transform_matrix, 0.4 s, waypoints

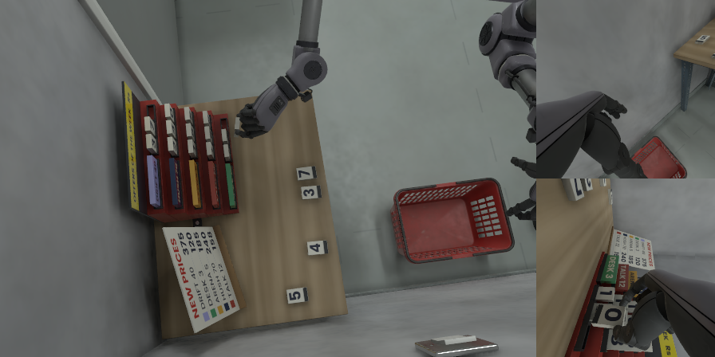R 231 -386 90, 13 -84 -52, 97 -1 26, 17, tips 15 24 124, 22 67 125, 5 44 63, -12 42 56, -28 39 51. L 333 257 186, -17 -8 -98, -98 -10 18, 96, tips 15 12 123, 26 -105 124, 5 -106 125, -16 -106 122, -40 -102 103. Base. Camera 590 -262 1101, -22 -3 -98, -13 99 0
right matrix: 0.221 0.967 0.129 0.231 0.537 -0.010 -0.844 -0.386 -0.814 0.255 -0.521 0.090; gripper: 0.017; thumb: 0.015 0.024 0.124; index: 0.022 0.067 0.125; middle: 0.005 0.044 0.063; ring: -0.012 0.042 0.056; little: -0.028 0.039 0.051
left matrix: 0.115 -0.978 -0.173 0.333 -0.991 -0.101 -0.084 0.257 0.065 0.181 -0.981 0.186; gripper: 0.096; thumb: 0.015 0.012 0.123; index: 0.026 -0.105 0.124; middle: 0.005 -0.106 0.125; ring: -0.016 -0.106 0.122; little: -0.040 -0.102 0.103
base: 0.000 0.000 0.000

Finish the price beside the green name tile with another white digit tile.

right matrix: 0.173 0.938 0.302 0.208 0.391 0.216 -0.895 -0.416 -0.904 0.273 -0.329 0.079; gripper: 0.002; thumb: 0.017 0.035 0.122; index: 0.021 0.055 0.122; middle: 0.005 0.045 0.063; little: -0.027 0.039 0.051
left matrix: 0.115 -0.979 -0.171 0.334 -0.991 -0.102 -0.083 0.257 0.064 0.179 -0.982 0.187
